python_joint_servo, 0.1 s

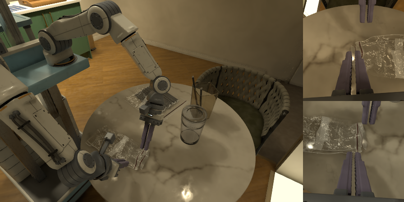R joints -5 64 75 51 53 55, 793 10 832, -5 61 -79, 100 7 0, 5. L joints 7 61 80 50 49 55, 814 107 837, 10 -57 -82, -99 -16 -1, 6. Torso joints 713. Camera 1072 -223 1411, -43 63 -64, 83 56 0
right.servo_j([-0.089, 1.122, 1.318, 0.882, 0.917, 0.953])
right.gripper.move(0.005)
left.servo_j([0.116, 1.065, 1.404, 0.870, 0.851, 0.962])
left.gripper.move(0.006)
torso.move(0.713)

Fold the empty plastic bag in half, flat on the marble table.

right.servo_j([-0.093, 1.216, 1.190, 0.893, 0.996, 0.932])
right.gripper.move(0.008)
left.servo_j([0.097, 1.170, 1.302, 0.985, 0.864, 0.914])
left.gripper.move(0.008)
